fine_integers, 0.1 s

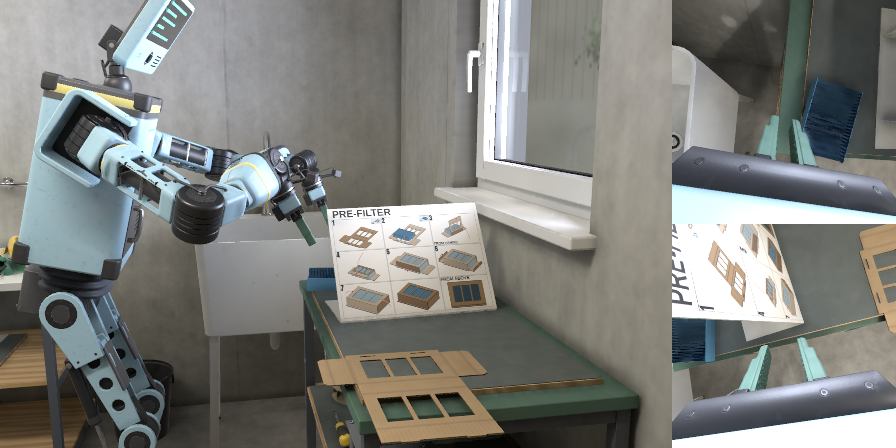R 511 -207 982, 48 -2 -88, -5 -100 0, 38. L 636 224 944, 38 -6 -92, -13 -99 1, 16. Base. Camera 299 -1749 1294, 18 97 -17, 98 -18 -1
51113,-20742,98226,30325,-731,7743,3816,63647,22361,94408,30410,-1942,6147,1628,0,0,0

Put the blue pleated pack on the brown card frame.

50378,-15523,97019,30168,-1252,7901,2716,64267,21232,91890,30251,-2069,6701,828,24,-28,0
